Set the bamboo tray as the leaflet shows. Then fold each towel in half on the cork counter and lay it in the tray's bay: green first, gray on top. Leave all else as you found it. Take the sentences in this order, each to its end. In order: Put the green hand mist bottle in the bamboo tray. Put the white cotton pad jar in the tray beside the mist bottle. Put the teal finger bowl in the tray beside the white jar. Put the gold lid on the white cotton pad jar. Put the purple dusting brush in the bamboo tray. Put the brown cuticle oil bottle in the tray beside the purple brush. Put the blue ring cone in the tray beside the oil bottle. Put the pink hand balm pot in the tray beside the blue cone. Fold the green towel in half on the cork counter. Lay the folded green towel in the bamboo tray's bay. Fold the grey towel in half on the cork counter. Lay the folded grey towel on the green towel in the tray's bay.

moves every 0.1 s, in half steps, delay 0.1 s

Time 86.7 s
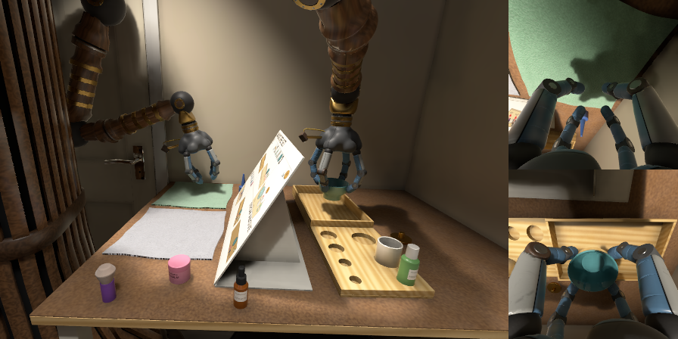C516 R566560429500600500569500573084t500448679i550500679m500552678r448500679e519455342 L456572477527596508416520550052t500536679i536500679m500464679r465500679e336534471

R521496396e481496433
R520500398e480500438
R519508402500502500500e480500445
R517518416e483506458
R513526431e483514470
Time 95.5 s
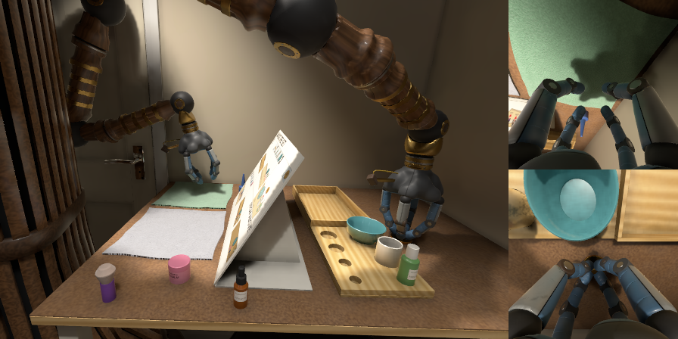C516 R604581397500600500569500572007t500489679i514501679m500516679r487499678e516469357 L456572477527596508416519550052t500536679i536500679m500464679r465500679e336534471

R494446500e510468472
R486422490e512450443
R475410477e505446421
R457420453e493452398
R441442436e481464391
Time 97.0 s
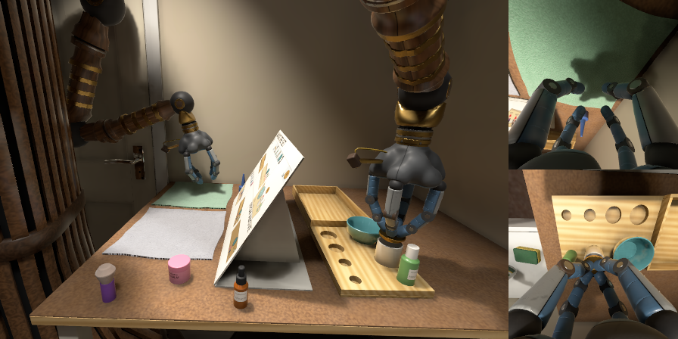C516 R578563367500600501569500572007t500489679i514501678m500516679r487499678e504453303 L456572477527596508416519550052t500536679i536500679m500464679r465500679e337534471

hold
R498500501
R498504501m502472481r526502482
R498506501
R498508501
R498508501
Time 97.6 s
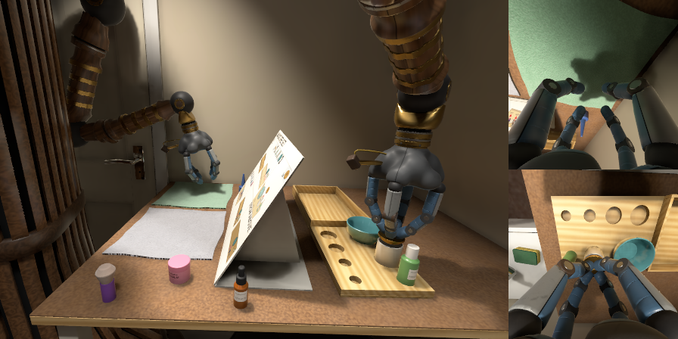C516 R578564367500600501569500572007t500489679i514500679m500516679r487500678e504454304 L456572477527596508416519550052t500536679i536500679m500464679r465500679e337534471

R498508501
R498506499
R496506501
R496504501
hold
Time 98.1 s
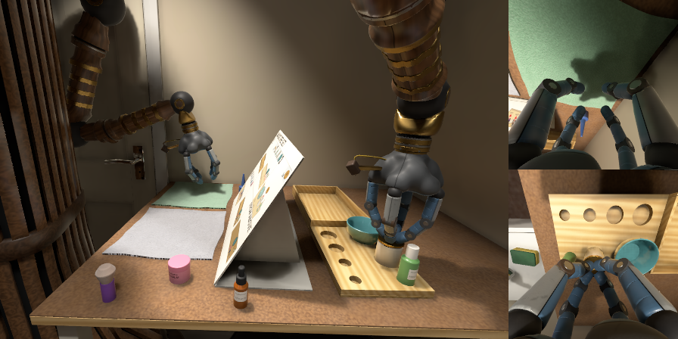C516 R578567367500600501569500572007t500489679i514500679m500516679r487500678e504456305 L456572477527596508416519550052t500536679i536500679m500464679r465500679e337534471

hold
R498496501498498499500t500515491i479500487m501478487r520502487
Rt500505497i493500496m501492496r507501496
R498498501500498500500t500499500i501500500m500501500r499500500
Rt500499500i501500500m500501500r499500500
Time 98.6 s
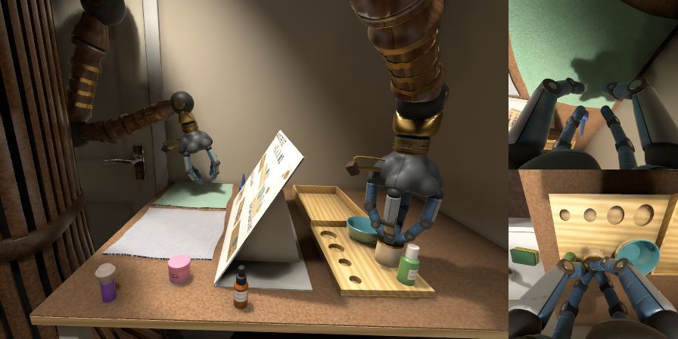C516 R578567367500600500569500573008t500489679i514501679m500516679r487500678e504456305 L456572477527596508416519550052t500536679i536500679m500464679r465500679e337534471

Rt500498500i501500500m500502500r499500500
Rt500498499i502500499m500502499r498500499
Rt500493499i505500499m500505499r495500499
Rt500488499i512500499m500511499r488500499
Rt500489500i511500500m500510500r489500500
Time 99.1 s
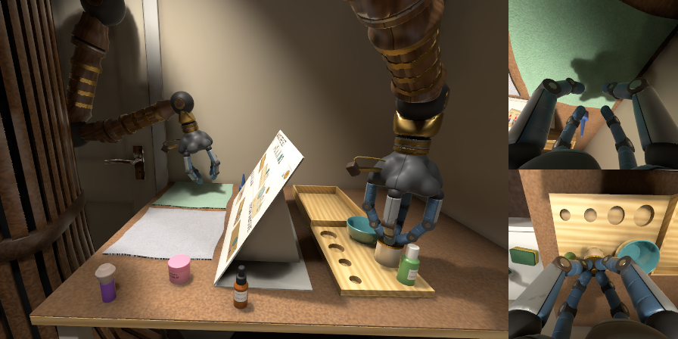C516 R578567367500600500568500573018t500483678i519501678m500520678r483500678e504456305 L456572477527596508416519550052t500536679i536500679m500464679r465500679e337534471

Ri506499501m500505501r492500501
R496496501 L498498501
R496486501e503486503 L498490501e506492500
R498472501m500499500e505470505 L498474501e506476500
R498456501e503460505 L498458501e506464502
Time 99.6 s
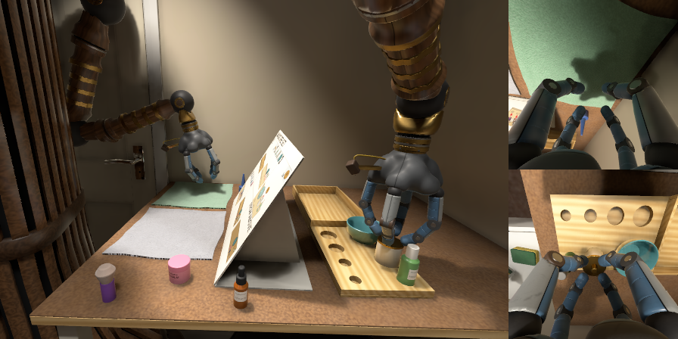C516 R578565367500600500568500573034t500474679i527500679m500527679r473500678e504455305 L456570477527596508416519550052t500536679i536500679m500464679r465500679e337534471

R498448501e501458502 L498450501e508462500
R498448501e501458502 L498452501e508462500
R498454501e501460502 L498456501e506462500
R498458501e501462504 L498460501e506462502
R498464501e502466507 L498466501e504462501
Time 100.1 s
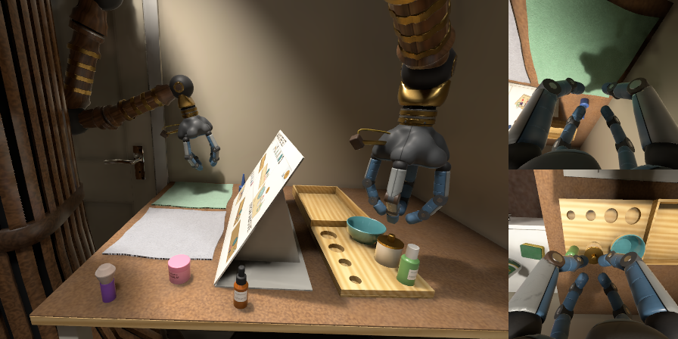C516 R578552367500600500568500573034t500474679i526500679m500527679r473500678e505443304 L456557477527596508416520550052t500536679i536500679m500464679r465500679e337523471

R498478501e502476507 L498480501e500466500
hold
hold
hold
R498496501
